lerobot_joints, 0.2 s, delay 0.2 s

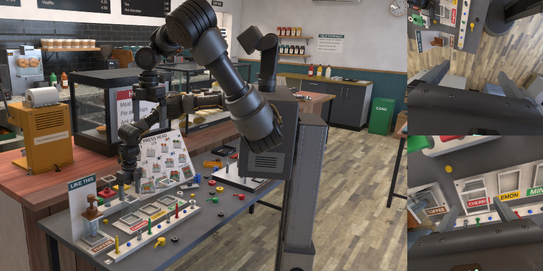R joints 86 2 -119 59 -62 11 1, 606 -98 150, 0 1 -100, -50 -86 -1, 80. L joints 149 19 -122 111 -60 47 -121, 442 159 564, 0 0 -100, -87 50 0, 110. Torso joints 910. Base. Camera 140 1241 856, 10 -95 -29, -99 -12 3
{"right_j1.pos": 86.1, "right_j2.pos": 2.1, "right_j3.pos": -119.3, "right_j4.pos": 59.2, "right_j5.pos": -61.9, "right_j6.pos": 11.1, "right_j7.pos": 1.3, "right_grip.pos": 73, "left_j1.pos": 148.7, "left_j2.pos": 18.9, "left_j3.pos": -122.3, "left_j4.pos": 111.4, "left_j5.pos": -60.3, "left_j6.pos": 47.3, "left_j7.pos": -120.7, "left_grip.pos": 100, "t1.pos": 910.1, "forward.pos": 0.0, "left.pos": 0.0, "turn_left.pos": 0.0}

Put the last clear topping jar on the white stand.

{"right_j1.pos": 96.1, "right_j2.pos": 4.9, "right_j3.pos": -115.9, "right_j4.pos": 68.3, "right_j5.pos": -68.1, "right_j6.pos": 15.0, "right_j7.pos": 5.3, "right_grip.pos": 73, "left_j1.pos": 148.7, "left_j2.pos": 19.0, "left_j3.pos": -122.3, "left_j4.pos": 111.5, "left_j5.pos": -60.3, "left_j6.pos": 47.2, "left_j7.pos": -120.6, "left_grip.pos": 100, "t1.pos": 910.5, "forward.pos": 0.0, "left.pos": 0.0, "turn_left.pos": 0.0}
